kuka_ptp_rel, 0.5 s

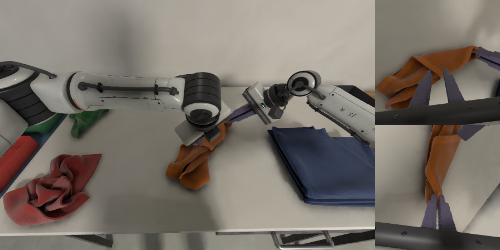R joints 61 48 -58 91 -93 65 68, 576 -163 879, 30 53 -79, 46 65 61, 5. L joints 90 10 -90 105 66 -86 130, 457 -52 906, 39 -11 -91, 51 -80 32, 28. Torso joints 316. Base. Head 0 46. Camera 151 0 1287, 70 0 -72, 0 -100 0

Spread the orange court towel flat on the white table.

R: PTP_REL {A1 0.28, A2 0.01, A3 0.08, A4 0.08, A5 0.10, A6 0.30, A7 0.17}
R: GRIP(6.0)
L: PTP_REL {A1 -3.18, A2 10.03, A3 0.51, A4 15.97, A5 -11.52, A6 1.69, A7 21.60}
L: GRIP(35.5)
SET_torso({t1 -2.8})
